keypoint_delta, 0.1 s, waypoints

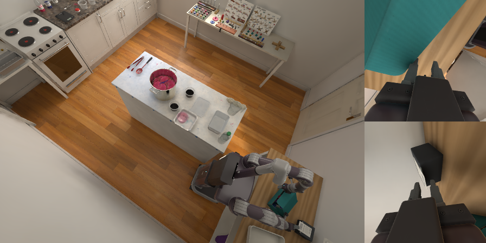R 1141 1551 -314, 95 28 -17, -26 96 13, 27. L 1053 1496 1, 1 100 -1, -92 1 38, 36. Base. Camera 1635, 7 91 40, 100 -8 0

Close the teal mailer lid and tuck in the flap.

R509443500488542491482517476 L478473513509505502528493480 B500500500
